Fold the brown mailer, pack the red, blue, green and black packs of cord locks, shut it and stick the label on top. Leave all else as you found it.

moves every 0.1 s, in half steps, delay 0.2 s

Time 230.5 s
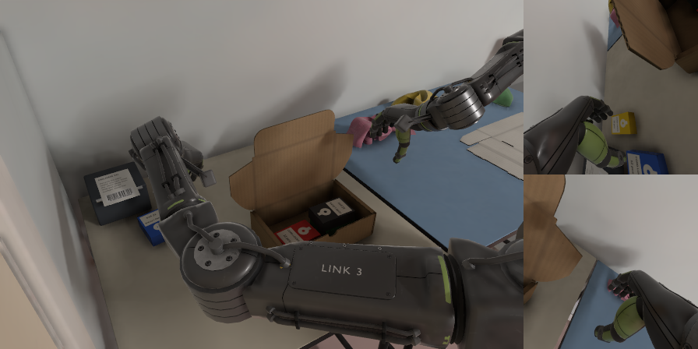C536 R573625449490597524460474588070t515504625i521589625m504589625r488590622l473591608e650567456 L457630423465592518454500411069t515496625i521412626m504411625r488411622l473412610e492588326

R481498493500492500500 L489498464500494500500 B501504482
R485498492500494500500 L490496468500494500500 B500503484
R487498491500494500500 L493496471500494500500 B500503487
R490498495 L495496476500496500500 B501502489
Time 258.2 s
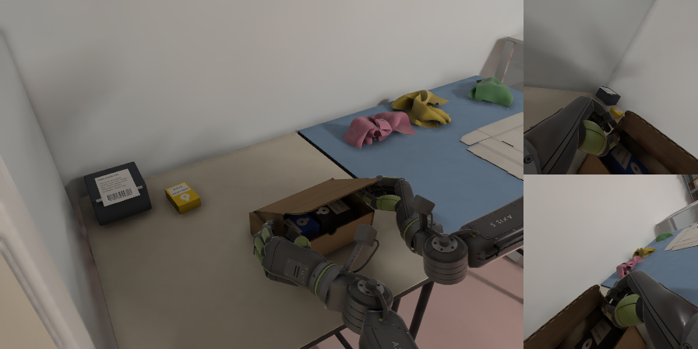C536 R551630412425528559555478581000t519542623i521557625m504553624r488556621l473554610e643605383 L510629387489529595597523504008t516465624i521441624m504442624r488438621l472442609e550607270

L467442447487504512500t499507500i500494501m500494501r500495500l500492500e464474444
L463430468491504511500t500502500i500498500m500497500r500499500l500497500e450462461
L472416492494502508500t500509500i500490500m500490500r500491500l500490500e449458484
L491406511t500503500i500495500m500495500r500496500l500496500e453458502
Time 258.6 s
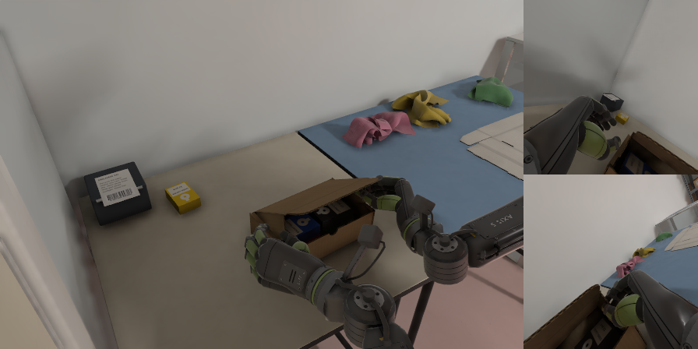C536 R552630412425528559555477580000t519542623i521557625m504553624r488556621l473554610e643605383 L506621376489537592595530500021t515472624i521436625m504436625r488434621l472433609e548605258

L506412525494504502500t500509500i500491500m500491500r500491500l500490500
L508426533489508504500i500494500
Rt500518491r500499500 L510448539481512506500
L509470543475516508500t500501500i500499500m500499500r500499500l500500499
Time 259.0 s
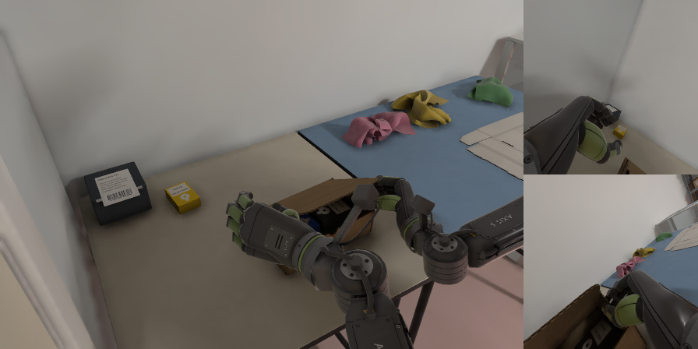C536 R552630412425528559555477580000t519542623i521557625m504553624r488556621l473554610e643605383 L503603377489540591594533497036t515479624i521427625m504427625r488427622l472425610e537596257

L508482546471518507500t500503500i500497500m500497500r500497500l500497500
L508484548469520507500l500497500
L510484547468520510500e463432549
L510486547468520510500e468432552
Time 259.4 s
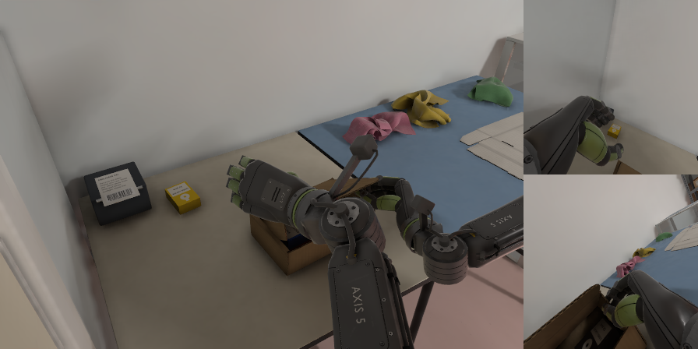C536 R552630412425528559555477580000t519542623i521557625m504553624r488555621l473554610e643605383 L504597386496555584591536481046t515484624i521422625m504423625r488422622l472420609e529586265

L511486549469518507500t500503500i500497500m500497500r500497500l500497500e476432558
L511486549469518507500e485436561
L514486546469520507500e491438559
L519492540469520507500e497442557
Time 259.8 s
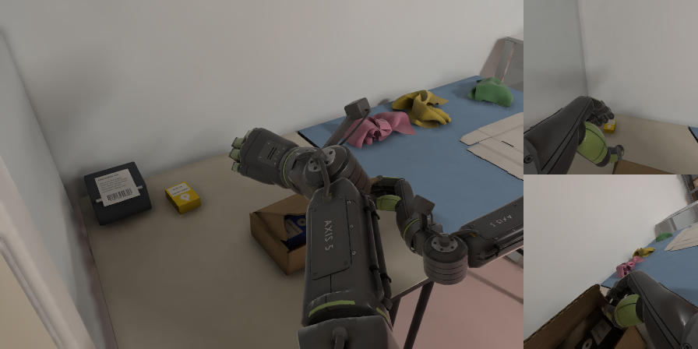C536 R552630412425528559555477580000t519542623i521557625m504553624r488555621l473554610e643605383 L506595396503573568584535459052t515486624i521420625m504420625r488419622l472417609e522572276

L526498530469520509500t501503500i500497500m500497500r500497500l500498500
L533506519468520510500
L538514509467520508500
L544516505469520507500
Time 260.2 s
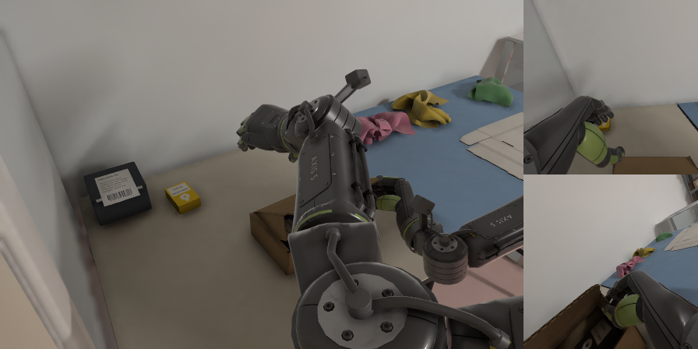C536 R552630412425528559555477580000t519542623i521557625m504553624r488555621l473554610e643605383 L510594404506587549574529440057t515489624i521417625m504417625r488417622l472414609e521560288

L545516503469520509500t500503500i500497500m500497500r500497500l500498500
L545516505469518509500t500501500i499500500m500500501r500499500l500499500
L544518505469518509500t500504500i500497500m501496500r500496500l500497499
L544518505469520507500i500497500
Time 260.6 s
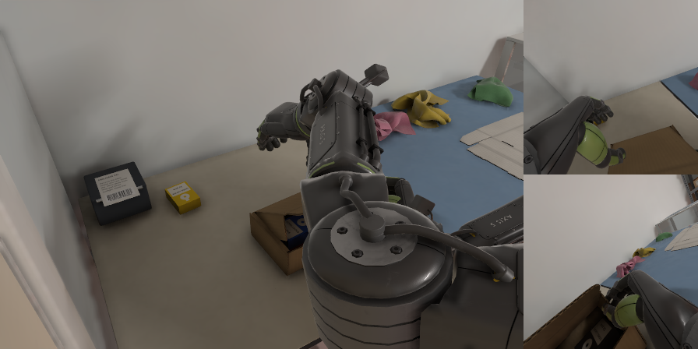C536 R552630412425528559555477580000t519542623i521557625m504553624r488555621l473554610e643605383 L518598405506596527563517424062t515491624i521414625m503414625r488414622l472412609e523554296

L537516503475516506500m500497500
L528510502483510505500
L516504499489506504500
hold
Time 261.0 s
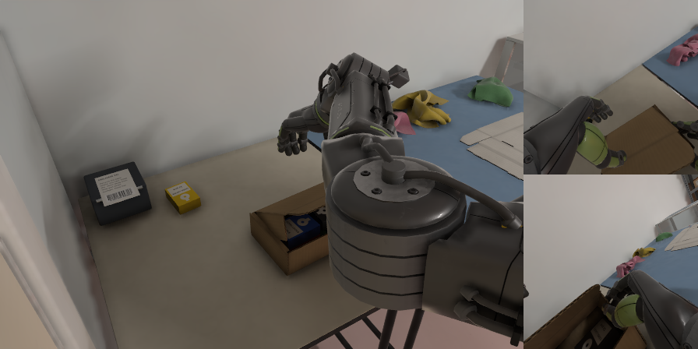C536 R552630412425528559555478581000t519542623i521557625m504553624r488555621l473554610e643605383 L527603405502600505551503414069t515495624i521411625m504411625r488410622l472409608e528550304

hold
hold
hold
hold
L500500500
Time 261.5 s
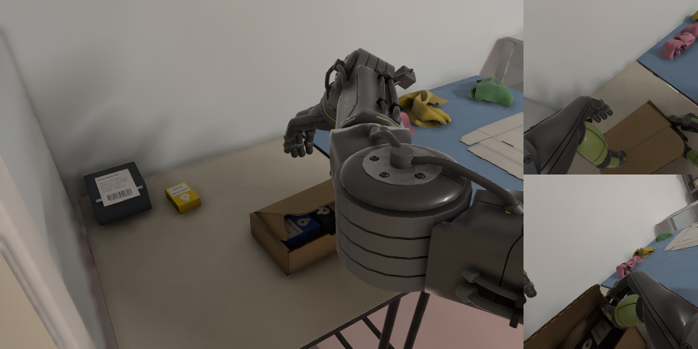C536 R552630412425528559555478581000t519542623i521557625m504553624r488555621l473554610e643605383 L529603405500600500549500413070t515495624i521411625m504410625r488410622l472409608e529550307

hold
hold
L504498501
L516502505500498500500
L533508511500496500500
